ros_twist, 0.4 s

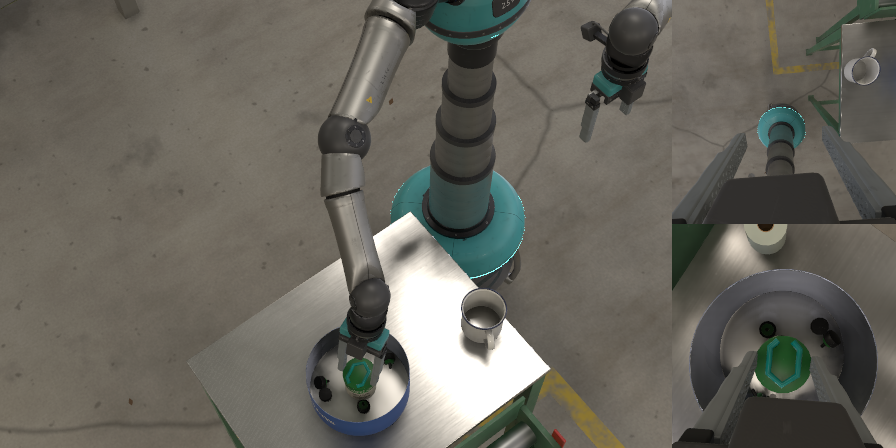R 392 -586 90, 10 -23 -97, -88 -47 2, 56. L 398 -54 438, 0 0 -100, 0 -100 0, 80. Camera 956 -901 1803, -43 24 -87, 58 81 -7

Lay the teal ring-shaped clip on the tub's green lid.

right_twist: {linear: {x: 0.000, y: 0.001, z: 0.017}, angular: {x: 0.00, y: 0.00, z: 0.00}}
right_gripper: {position: 0.056}
left_twist: {linear: {x: 0.000, y: 0.000, z: 0.000}, angular: {x: 0.00, y: 0.00, z: 0.00}}
left_gripper: {position: 0.080}
